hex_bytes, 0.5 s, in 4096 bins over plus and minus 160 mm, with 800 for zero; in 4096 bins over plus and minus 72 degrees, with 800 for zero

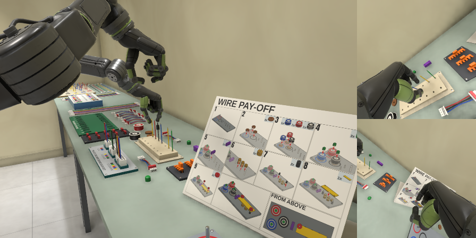R -78 98 745, 0 100 0, 90 0 44, 7, tips 17 31 107, 18 62 108, 7 44 74, -10 40 66, -21 39 60. L -107 274 1103, 6 100 1, -90 6 -42, 6, tips 15 -32 124, 16 -62 125, 6 -44 74, -10 -40 66, -21 -39 59. Base. Camera 424, -1 24 97, 100 5 0

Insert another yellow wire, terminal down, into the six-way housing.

7FB801801800800800EC580080080080080080080080080080080080080080080080759A95F800800800EF2800800800800800800800800800800800800800800800800800800
